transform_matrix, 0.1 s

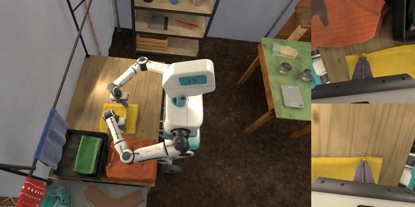R 426 -142 828, -29 1 -96, -96 3 29, 5. L 420 57 828, -29 1 -96, 96 -3 -29, 5. Base. Camera 236 578 2304, -2 -46 -89, -100 -6 6
right matrix: -0.028 -0.956 -0.290 0.426 -1.000 0.027 0.007 -0.142 0.001 0.291 -0.957 0.828; gripper: 0.005
left matrix: 0.033 0.956 -0.292 0.420 0.999 -0.031 0.009 0.057 0.000 -0.292 -0.956 0.828; gripper: 0.005
base: 0.000 0.000 0.000

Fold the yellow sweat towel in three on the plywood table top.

right matrix: -0.027 -0.955 -0.295 0.427 -1.000 0.027 0.005 -0.142 0.003 0.295 -0.955 0.828; gripper: 0.032
left matrix: 0.033 0.955 -0.296 0.422 0.999 -0.031 0.011 0.058 0.001 -0.296 -0.955 0.828; gripper: 0.032
